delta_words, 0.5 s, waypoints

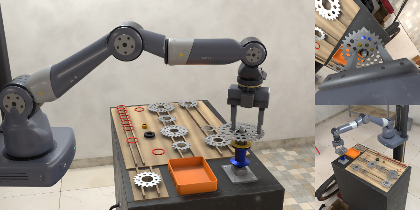R 251 467 1020, 0 100 0, 94 0 -33, 62. Base. Camera 624, -1 36 93, 100 1 0

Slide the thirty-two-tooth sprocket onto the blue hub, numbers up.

R left 10 up 3 away 1 cw 1 B500500500
